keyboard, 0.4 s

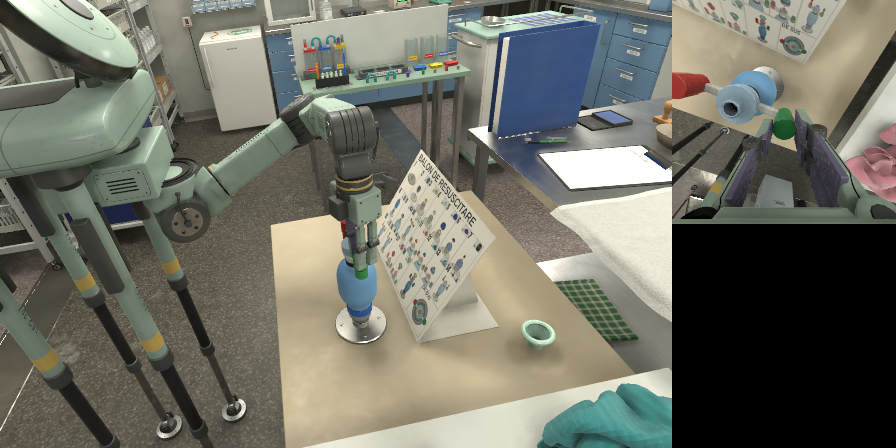R -2 499 622, 0 100 0, 53 0 -85, 27. Base. Camera 767, -5 57 82, 100 10 0

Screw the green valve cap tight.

> e50 x5
